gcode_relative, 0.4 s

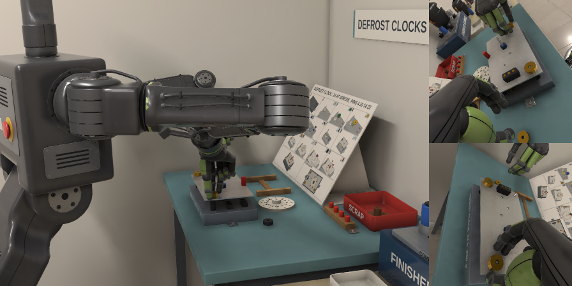R 395 -43 80, 1 0 -100, 77 64 1, 34, tips 16 23 124, 24 71 125, 6 72 125, -10 40 66, -21 39 59. L 558 183 101, 0 -1 -100, 21 98 0, 30, tips 15 -24 125, 24 -69 126, 6 -69 126, -10 -40 66, -21 -39 60. Base. Camera -305 -1091 514, 54 80 -24, 82 -57 -3

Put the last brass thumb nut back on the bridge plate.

T1 G91 G1 X1.2 Y-0.1 Z0.2 A0.0 B0.0 C0.0 S34.7
T2 G91 G1 X16.0 Y9.5 Z-48.0 A0.0 B-0.2 C2.8 S29.9
